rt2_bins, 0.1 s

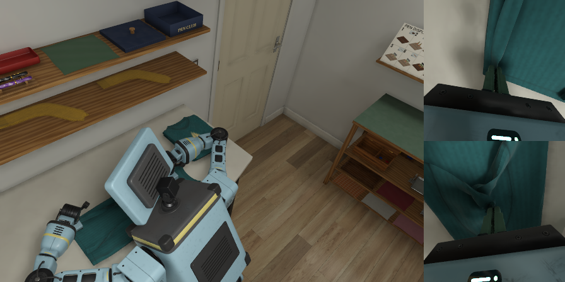R 355 -249 49, 0 1 -100, -98 18 0, 3. L 559 214 34, 33 -7 -94, -92 18 -34, 4. Base. Camera -365 554 1456, 37 -62 -70, -81 -58 8

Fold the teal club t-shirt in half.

0 126 128 128 128 128 128 242 125 128 128 127 126 128 255 128 128 128
